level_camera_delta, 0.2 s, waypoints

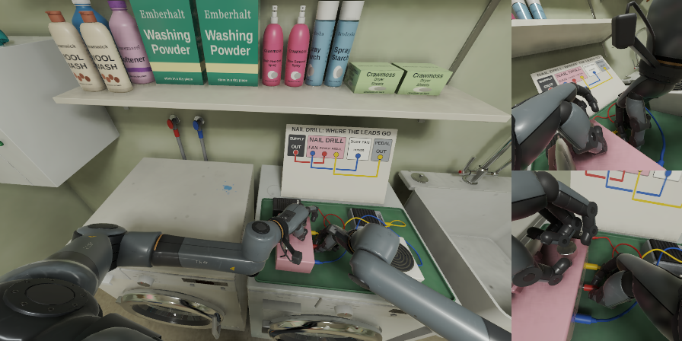R 204 599 302, -46 88 -8, 33 26 91, 0, tips 19 42 123, 25 64 123, 6 44 75, -13 41 67. L 168 531 341, 54 82 18, -44 46 -77, 15, tips 17 -24 106, 26 -68 109, 6 -44 75, -13 -41 66. Base. Camera 629, 0 66 75, 100 0 0

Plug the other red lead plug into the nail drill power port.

R493501502500496502500t505515494i499487495m500500500r500500499 L500512500501499498508t500508501i500500500m500500499r500500500 B500500500
